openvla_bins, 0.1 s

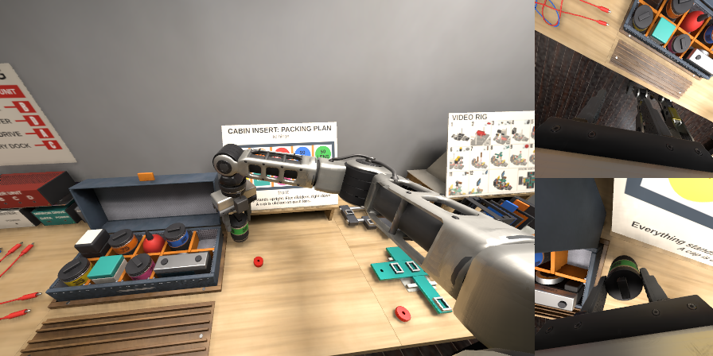R -87 130 531, 0 82 57, 80 -34 49, 55. L -428 156 185, 0 82 57, 94 -20 29, 62. Base. Head -20 34. Camera 507, 0 -82 -57

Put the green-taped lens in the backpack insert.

119 118 119 128 124 125 104 128 128 128 128 128 128 143 128 128 128 128 128
